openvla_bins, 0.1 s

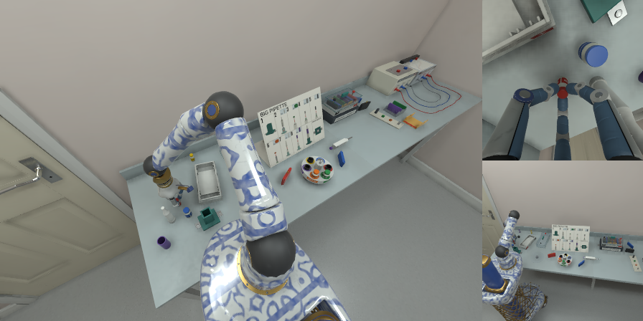R -286 172 813, 0 62 79, -62 62 -48, 14, tips 0 -15 147, 13 7 147, -13 8 147. Base. Camera 1597, 0 -62 -78

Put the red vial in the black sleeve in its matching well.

128 128 128 128 128 128 0 128 130 127 126 127 127 130 127 126 128 128 128
